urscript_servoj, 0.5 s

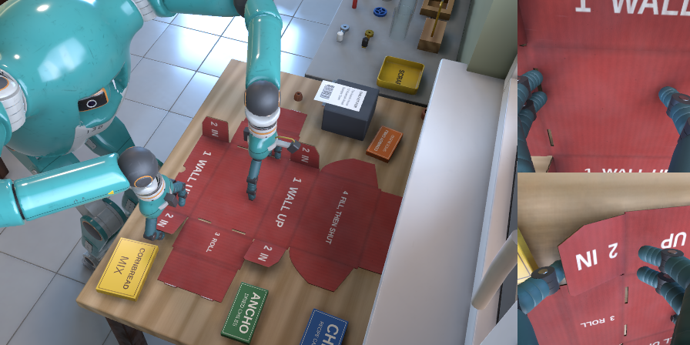R joints 122 80 -81 111 110 -77 -44, 491 -180 27, -3 22 -98, -19 96 22, 67, tips 0 -42 142, 12 41 143, -12 41 143. L joints 133 43 -92 76 -73 82 -20, 592 40 18, 1 0 -100, 18 -98 0, 116, tips 0 66 146, 12 -68 146, -12 -67 146. Torso joints 299. Base. Camera 1011 -631 1000, -34 53 -78, 84 54 0
servoj([2.1335, 1.3973, -1.4192, 1.9358, 1.9166, -1.3387, -0.7758]) # right
rq_move(120) # right
set_thumb([0.000, -0.042, 0.142]) # right
set_index([0.012, 0.041, 0.143]) # right
set_middle([-0.012, 0.041, 0.143]) # right
servoj([2.3277, 0.7506, -1.6127, 1.3187, -1.2827, 1.4366, -0.3532]) # left
rq_move(20) # left
set_thumb([0.000, 0.066, 0.146]) # left
set_index([0.012, -0.068, 0.146]) # left
set_middle([-0.012, -0.067, 0.146]) # left
set_torso([0.299])
set_base([0.000, 0.000, 0.0000])

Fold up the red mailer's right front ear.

servoj([2.1708, 1.3568, -1.3523, 1.9133, 2.0151, -1.3550, -0.7326]) # right
rq_move(122) # right
servoj([2.3019, 0.7544, -1.6214, 1.3277, -1.2924, 1.4092, -0.3534]) # left
rq_move(25) # left
set_thumb([0.000, 0.065, 0.146]) # left
set_index([0.012, -0.067, 0.146]) # left
set_middle([-0.012, -0.066, 0.147]) # left
set_base([0.000, 0.000, 0.0001])
